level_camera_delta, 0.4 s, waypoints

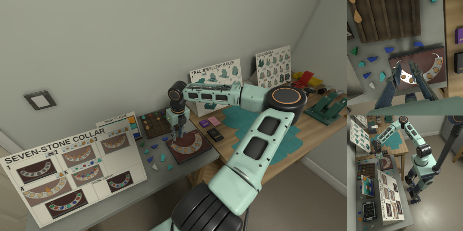R 20 626 514, 1 100 0, 86 -1 51, 27. Base. Head -29 43. Camera 1557, 0 68 73, 100 0 0

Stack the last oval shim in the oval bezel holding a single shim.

R381499589501495500500 B500500500
